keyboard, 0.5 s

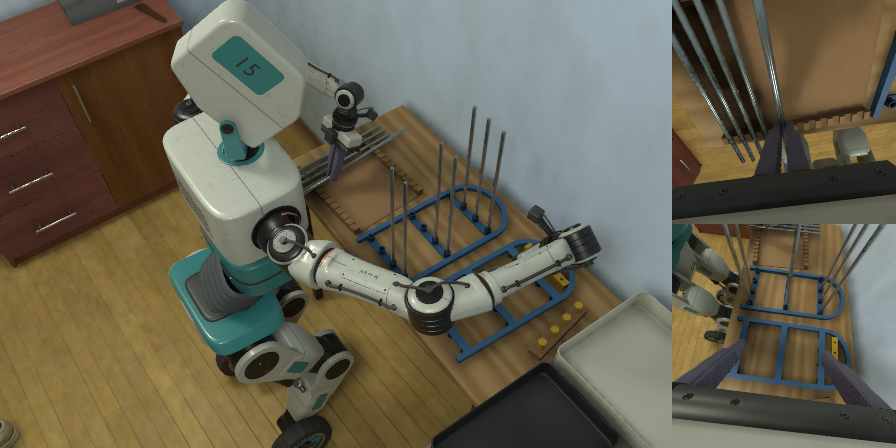R 303 1232 865, -28 84 47, 86 1 50, 128. L -116 1399 1309, -25 95 -20, 55 -3 -83, 8. Base. Camera 2189, -6 78 63, 100 8 0

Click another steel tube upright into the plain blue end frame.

L> d52 r43 s35 i6 e6 l18 x8
